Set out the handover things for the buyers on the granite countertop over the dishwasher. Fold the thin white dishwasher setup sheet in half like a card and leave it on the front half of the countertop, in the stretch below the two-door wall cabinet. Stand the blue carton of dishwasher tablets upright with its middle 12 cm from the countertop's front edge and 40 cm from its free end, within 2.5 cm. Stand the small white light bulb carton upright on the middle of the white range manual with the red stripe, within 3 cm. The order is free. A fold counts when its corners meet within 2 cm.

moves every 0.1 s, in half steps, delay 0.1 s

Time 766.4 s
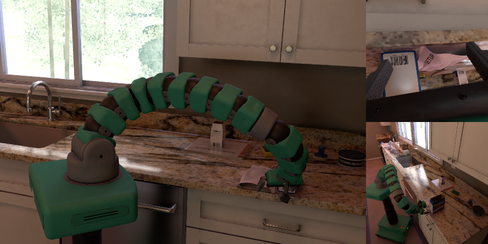C515 R587650576494569572400500492110e543567533

hold
hold
R493494501499506502460
R488486501497514501460e479468474
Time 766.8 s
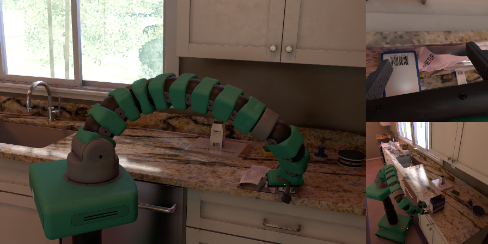C515 R587650576495569572400500493098e543566532

R481474502496522500462e464450460
R476466504496526500500
R472458507496532500500
R471458506494536499500
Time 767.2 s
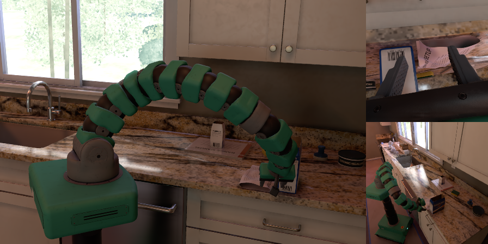C515 R582644578508572569401500512060e533555523

R471460510496536500500
R475468515496536503500
R480476519496536503500
R482486524496534503500
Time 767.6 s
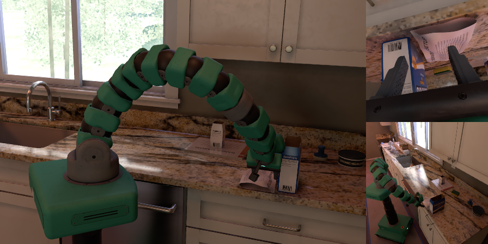C515 R576638581526575561408500539060e523545519

R485490526496536503500
R488494530496536503500
R485496531497536505500
R488496530497536505500
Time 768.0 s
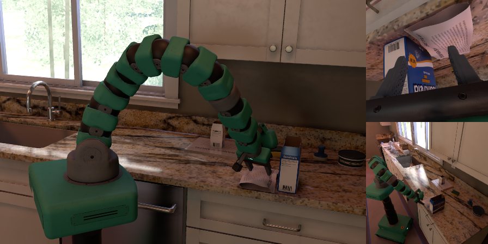C515 R574637587539577550422499562060e520539527

R485496531496536503500
R486494529495534502500
R485496531496536505500
R484498532496536505500
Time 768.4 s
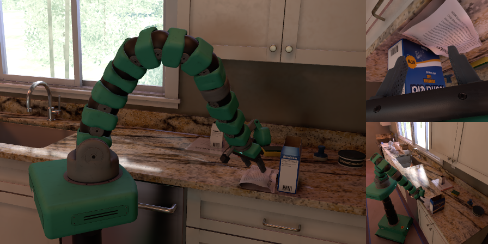C515 R571637593547580538438499579060e518536538

R485498531496536503500
R486496529496534503500e485484586
R487498527496534503500
R491500524496534503500
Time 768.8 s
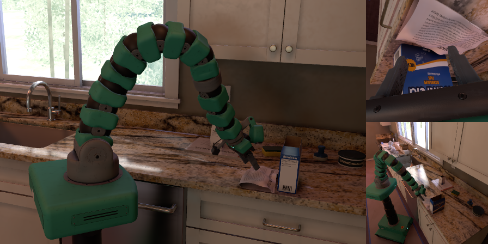C515 R568637599553582521465499594060e515530561

R495504520497532501500
R498508517500532500500
R503510512500530500500
R504510511499530497500e503516546
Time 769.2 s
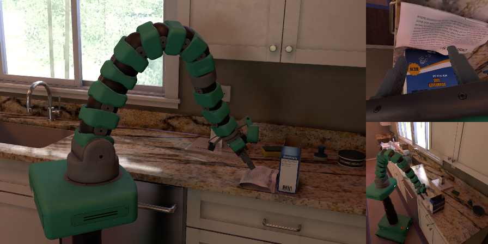C515 R568639602556583507488500599060e514531576

R504510511499530497500e506520538
R503512508501530498500e507520537
R502512510501528498500e506520538
R502510510498528499500e505520536
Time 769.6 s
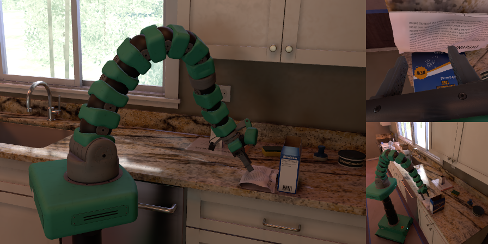C515 R568642604557582494511500599060e515535584

R503514508498528499500e508526535
R501522507501526498500e510530536
R498532504501516498500
R499536502498506499500
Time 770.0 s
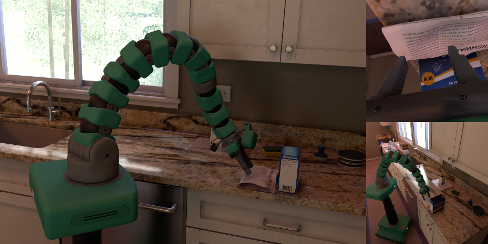C515 R569647605555582484528500596060e517540591

R500532500
R499526502
R500520500
R500516500
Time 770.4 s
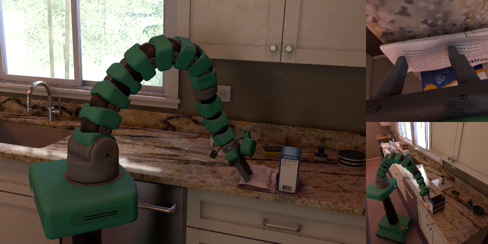C515 R569654606555582483529501596060e519546594

hold
hold
R500496500
hold
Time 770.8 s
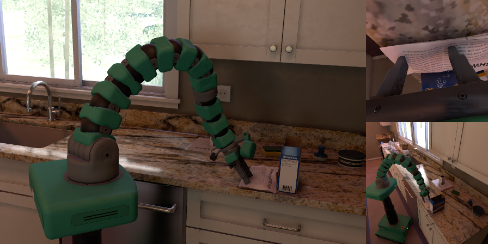C515 R569655606555582483529501596060e519547594

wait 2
R499498511
R499498524
R500496531
R500496531501500498500
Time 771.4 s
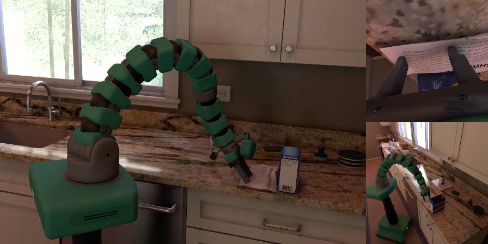C515 R569655610555582483529501596060e518547598

R499498530
R499498530
R500498531
R500496531
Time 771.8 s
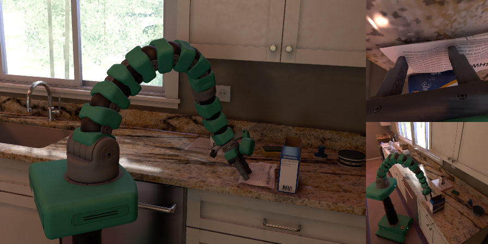C515 R569655616555582483529501596060e517548604

R501496529
R499498524
R498500514
hold
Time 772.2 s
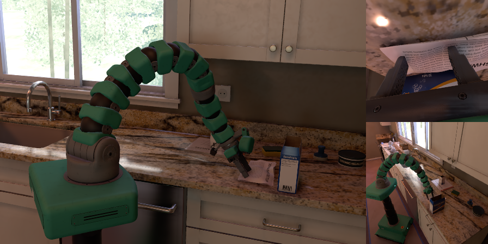C515 R570655621555582483529501596060e516549607

R500496500
hold
hold
R499484497
R499470497
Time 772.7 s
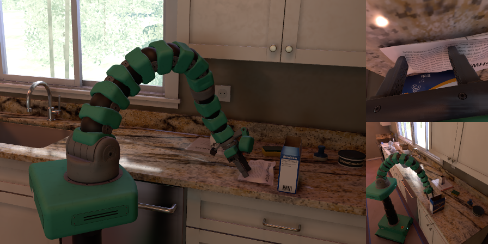C515 R570654622555582483529501596060e516548607

R500460500502500501500
R502458505501500503500
R508450515504502511500
R516444527507502519500
